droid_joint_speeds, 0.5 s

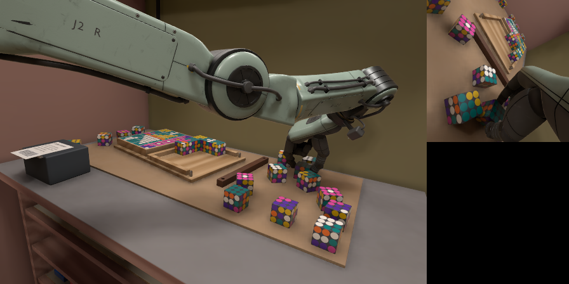R joints 51 65 31 41 -100 -124, 636 -462 45, 32 -10 -94, 29 96 0, 22, tips 20 27 149, 20 84 150, 8 52 89, -13 49 80. Torso joints 511. Base. Camera -70 -377 296, 93 23 -28, 25 -97 4

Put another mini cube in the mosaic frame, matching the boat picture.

[0.00, 0.01, -0.01, 0.00, 0.00, 0.00, 0.96, 0.002, 0.022, -0.006, 0.003, -0.023, -0.005, 0.002, 0.000, -0.011, 0.000, 0.000, -0.007, 0.000, 0.000, 0.000, 0.000]
